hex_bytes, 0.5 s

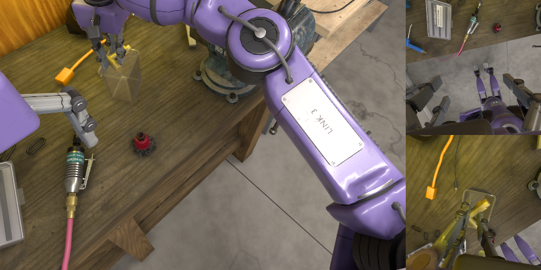R -190 548 519, -4 100 0, 97 4 -23, 18. L -160 292 100, 0 100 0, 70 0 71, 128. Camera 1592, 5 88 48, 100 -5 0

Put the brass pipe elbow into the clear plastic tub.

803833B8B7FD8027E5FFF800800800800800800000
